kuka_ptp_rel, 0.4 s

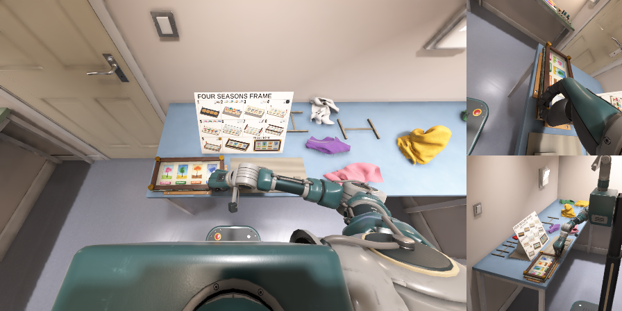R joints 30 37 -78 119 35 -52 4, 300 60 834, -1 1 -100, 28 96 1, 0, tips 15 45 120, 23 55 124, 8 61 125, -10 42 57, -22 41 52. Torso joints 794. Base. Head 0 62. Camera 111 -3 1497, 47 0 -88, 0 -100 0

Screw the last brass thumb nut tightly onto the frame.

PTP_REL {A1 -7.99, A2 -2.09, A3 4.52, A4 2.64, A5 -15.42, A6 -6.21, A7 15.63}
GRIP(20.0)
SET_thumb({thumb_x -2.4, thumb_y -21.4, thumb_z 6.5})
SET_index({index_x 1.1, index_y 8.8, index_z 2.3})
SET_middle({middle_x 0.7, middle_y 7.0, middle_z 3.7})
SET_ring({ring_x 0.5, ring_y -2.6, ring_z 8.5})
SET_little({little_x -0.6, little_y -0.3, little_z 4.5})
SET_base({forward 1.0, left 0.3, turn_left -0.05})
